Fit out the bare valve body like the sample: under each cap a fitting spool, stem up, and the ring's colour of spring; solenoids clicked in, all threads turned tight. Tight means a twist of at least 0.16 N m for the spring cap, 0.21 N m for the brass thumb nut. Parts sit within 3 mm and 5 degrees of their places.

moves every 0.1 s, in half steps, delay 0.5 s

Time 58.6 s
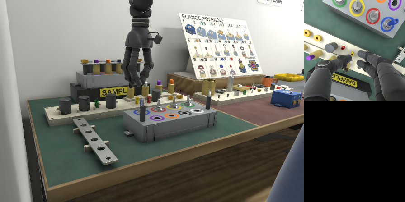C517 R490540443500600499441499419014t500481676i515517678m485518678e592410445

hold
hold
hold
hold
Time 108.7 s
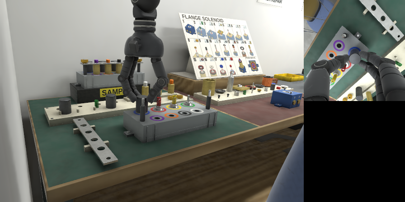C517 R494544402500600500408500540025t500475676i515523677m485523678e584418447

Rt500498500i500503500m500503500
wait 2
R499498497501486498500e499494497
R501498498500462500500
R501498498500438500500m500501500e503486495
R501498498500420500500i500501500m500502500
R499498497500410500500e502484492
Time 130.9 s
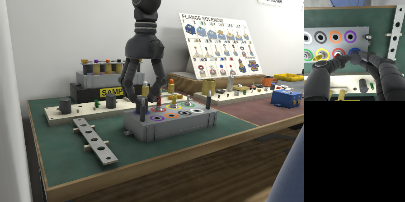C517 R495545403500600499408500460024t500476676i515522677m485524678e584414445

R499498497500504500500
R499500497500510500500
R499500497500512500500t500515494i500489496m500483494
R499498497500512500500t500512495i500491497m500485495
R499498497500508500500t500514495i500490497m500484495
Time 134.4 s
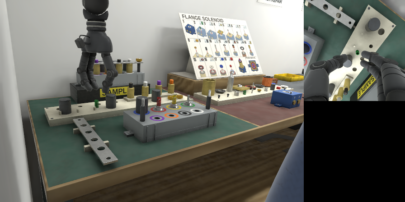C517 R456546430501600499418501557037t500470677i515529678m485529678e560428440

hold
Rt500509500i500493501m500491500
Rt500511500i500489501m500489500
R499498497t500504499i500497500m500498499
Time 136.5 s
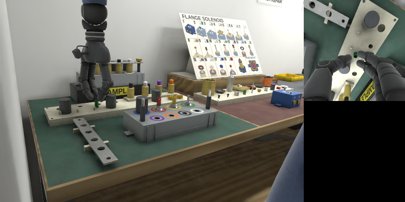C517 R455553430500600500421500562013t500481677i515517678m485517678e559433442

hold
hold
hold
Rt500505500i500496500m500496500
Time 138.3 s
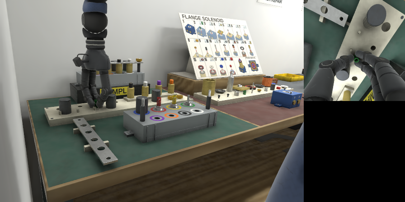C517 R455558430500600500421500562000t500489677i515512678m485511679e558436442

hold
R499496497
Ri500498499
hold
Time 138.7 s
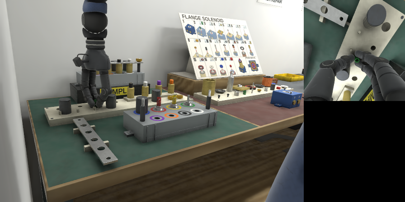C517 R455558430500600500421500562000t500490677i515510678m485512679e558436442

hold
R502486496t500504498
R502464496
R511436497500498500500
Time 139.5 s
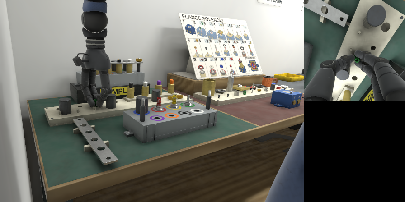C517 R456557430500600500421500562000t500490677i515510678m485511679e558436442

R615482494500484500500e603482535
R616494492500482500500e607488533
R617498491500482500500e606494530
R618498489500484500500e608496526
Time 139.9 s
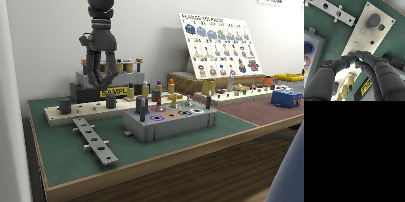C517 R462541430499600501419499558000t500490676i515510678m485512679e567424443

R620500490500484500500e611496521
R617502491498482499500
R616502492498482499500
R607506492500486500500
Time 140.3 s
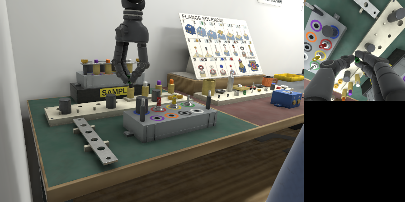C517 R487535428497600501412497547000t500490676i515510678m485512679e591418449

R590514492500488500500e585512506
R559520494499492497500
R527522496
R506518497
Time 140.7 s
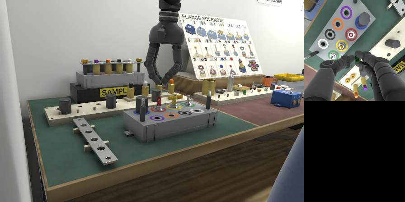C517 R513535426496600501406495535000t500490676i515510678m485512679e616417454

hold
hold
hold
hold
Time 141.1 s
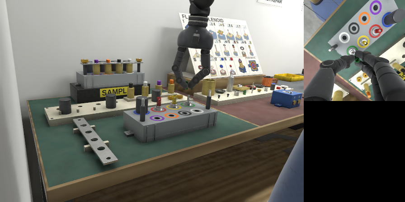C517 R533538425494600501404494526000t500490676i515510678m485512679e635419455

hold
hold
R502502496
R505504496
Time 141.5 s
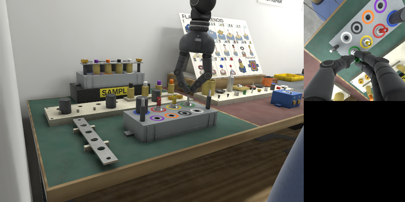C517 R534541425496600501404496526000t500490676i515510678m485512679e635421456

R505504496
R502502496
R499502497
R497502496
R497502496
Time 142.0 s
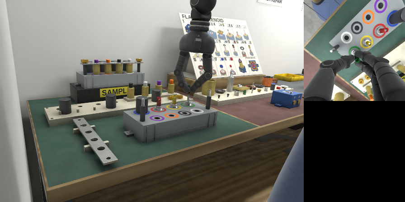C517 R534541425496600501404496526000t500490676i515510678m485512679e635421456

R499504497
R499506497501500503500
R499506497
R500506496
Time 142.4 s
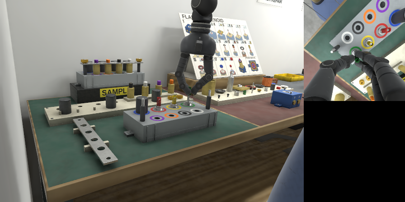C517 R535543425496600501404496526000t500490676i515510678m485512679e635422456

R500508496
R499510497
R499508497
R499508497
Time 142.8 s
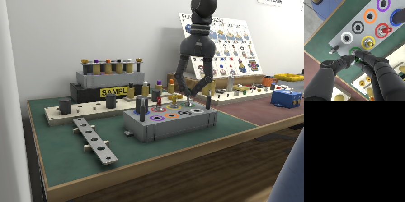C517 R535544425495600501404495526000t500490676i515510678m485512679e635423457

R499506497
R499502497
hold
R499498497
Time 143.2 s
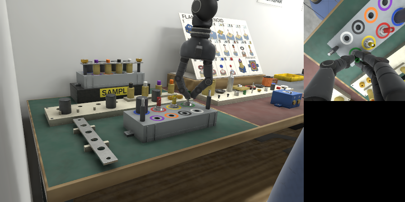C517 R535546425495600501404495526000t500490676i515510678m485512679e635425458

hold
Rm500497498
Rt500497500i500503500m500502499
Rt500486500i500513500m500512499
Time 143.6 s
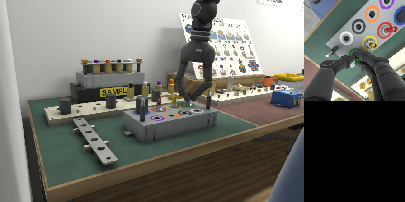C517 R535548425495600501404494526000t500490676i515510678m485512679e635426458

Rt500479500i500519500m500518500
Rt500481500i500519500m500518500
Ri500512500m500511500
Ri500505500m500504500
Ri500501500
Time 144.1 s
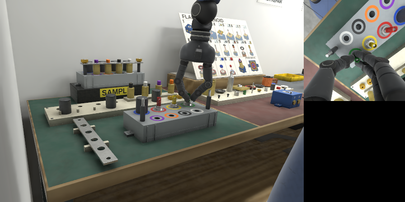C517 R535548425495600501404494526000t500489676i515511678m485513678e635426458

hold
hold
R499494497
R496480500500496500500
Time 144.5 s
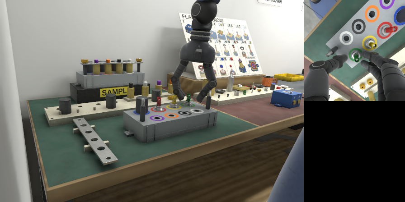C517 R535548425495600501404494526039t500469676i515531678m485531678e635426458

R490466506501490498500e505478491
R478466520501466498500e496480491
R466474534499440497500e489486495
R463484542499424497500e482490495
R464490540501420498500e475490496
R466494536501418498500e471490496
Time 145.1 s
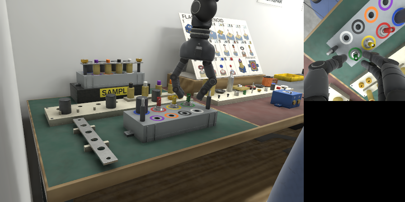C517 R534546425494600501403494524040t500468676i515531678m485531678e635425458

R466496536503418499500e467490494
R465498538503416499500e463488492
R463496537503416499500e462486491
R464498535503418499500e458482490
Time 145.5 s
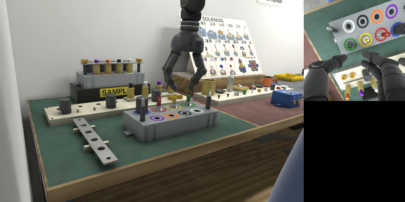C517 R527541433496600498403496477040t500468676i515531678m485531678e632420456

R466500536503418499500e454470481
R465500538504416500500e453470478
R464504540504418502500e456484484
R463510542504428502500e458494490
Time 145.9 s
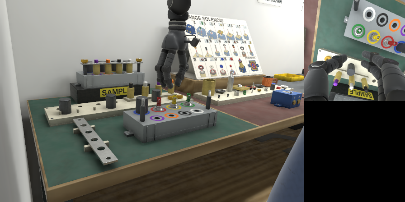C517 R520541443499600497436497424040t500468676i515531678m485531678e624417454

R470516532502448501500
R484518514502474501500
R495514504
hold
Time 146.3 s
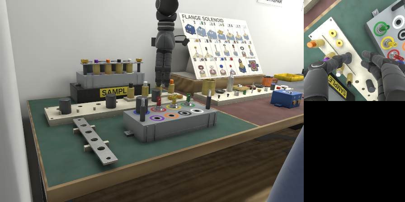C517 R512541451501600498494498400040t500468676i515531678m485531678e613411450

hold
hold
R497498496
hold
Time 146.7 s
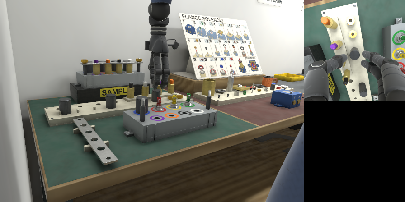C517 R507545458501600499526499403040t500468676i515531678m485531678e606411449

hold
hold
R499512497
R499528497
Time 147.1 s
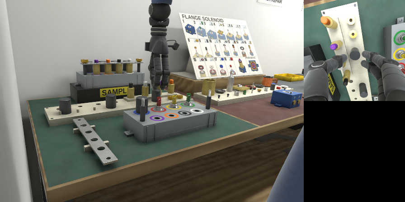C517 R507546458500600499526499403040t500468676i515531678m485531678e606411449

R499528497
R499518497
R499506497
hold
hold
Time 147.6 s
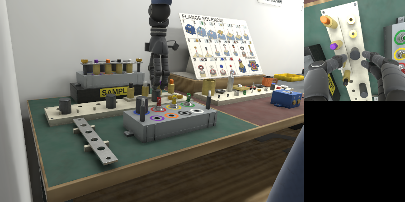C517 R507547458500600499526499403040t500468676i515531678m485531678e605412450

R502498496t500504500i500495500m500496500
R504500497
Rt500504500m500496500
Rt500504500i500495500m500496500
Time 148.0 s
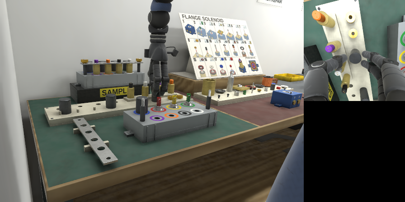C517 R507552458500600499526499403040t500468676i515531678m485531678e604415451

Rt500504500i500495500m500496500
Rt500504500i500495500m500496500
Rt500500501i500499500m500501500
R499494497500498500500t500505498i500496499m500497499
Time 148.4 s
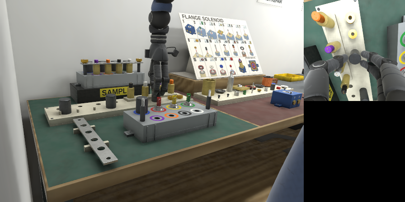C517 R508552458500600499526499403034t500471676i515527678m485528678e605415451

R499476497500496500500t500511496i500492497m500493498
R499458497500490500500t500513495i500491497m500491497e505474487
R499442493500468500500i500490497e510476489
R499436488500444500500t500512496i500490497m500490497e514484494
R498436486500424500500t500513496i500489496
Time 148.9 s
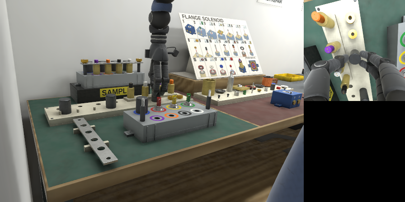C517 R508552458500600499526499403028t500473677i515524678m485525678e605415451

R498440481501410498500i500488496m500489497
R499442472501400498500
R500444464501396498500e497440458
R500450457498396499500t500514495m500490497e494440454
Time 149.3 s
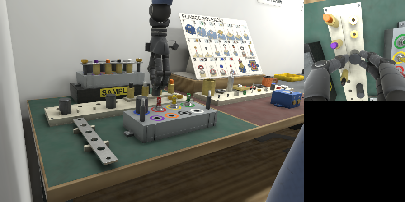C517 R507544457500600499538499407026t500475676i515523678m485524678e607411449

R501458451498396499500e493446456
R502468445501396498500
R501476437500394500500
R502484436498394499500e492464462
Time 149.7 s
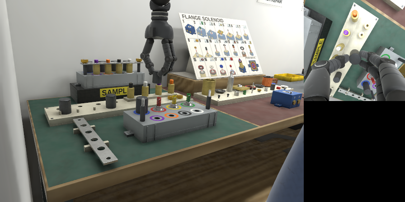C517 R507531454500600500587500450025t500475676i515523678m485524678e608400443

R502490436499396497500e487464460
R500496435498396499500e485468463
R500498435498396499500
R503498434500398500500
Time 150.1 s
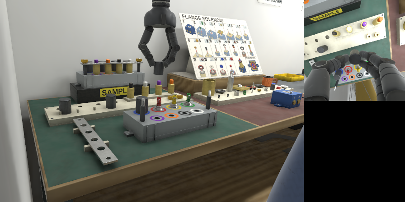C517 R507522443501600501596499528025t500475676i515523678m485524678e607387432

R503500434500404500500e489476469
R502504436498422499500e487482473
R502510440498444499500e484492483
R500530457498470499500e480508503
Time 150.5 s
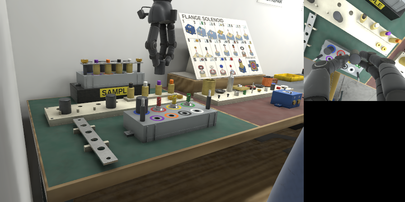C517 R507520429501600501545499589025t500475676i515523678m485524678e604378423

R498552477497488501500e470524523
R500570491
R500572496
R499556497
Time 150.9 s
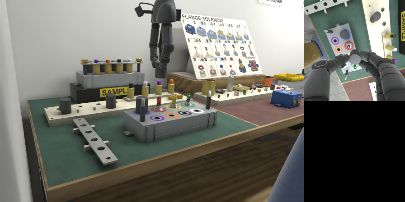C517 R507521415500600502476498597025t500475676i515523678m485524678e601372415

R499532497
R500514496
hold
hold
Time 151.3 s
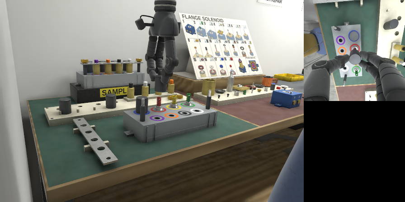C517 R507532410500600501462499592025t500475676i515523678m485524678e595376417

hold
hold
hold
R496502498503500499500
